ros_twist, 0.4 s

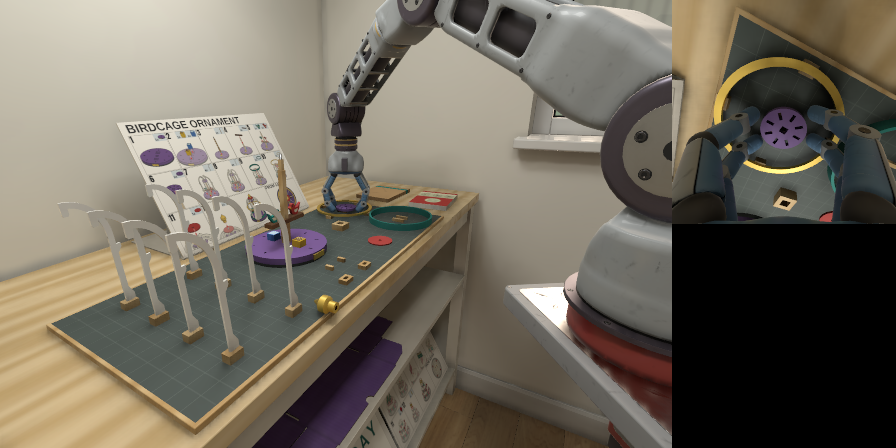R 567 -651 826, 1 0 -100, -99 16 -1, 53, tips 19 -34 147, 18 34 147, -18 34 146, -18 -35 147. Base. Camera 641 311 1105, -4 -94 -33, -100 5 -2

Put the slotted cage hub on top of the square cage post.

twist: {linear: {x: 0.000, y: 0.000, z: 0.000}, angular: {x: 0.00, y: 0.00, z: 0.00}}
gripper: {position: 0.041}
thumb: {thumb_x: 0.000, thumb_y: 0.018, thumb_z: 0.000}
index: {index_x: 0.000, index_y: -0.012, index_z: 0.000}
middle: {middle_x: 0.000, middle_y: -0.013, middle_z: 0.000}
ring: {ring_x: 0.000, ring_y: 0.014, ring_z: 0.000}
cmd_vel: {linear: {x: 0.000, y: 0.000}, angular: {z: 0.000}}
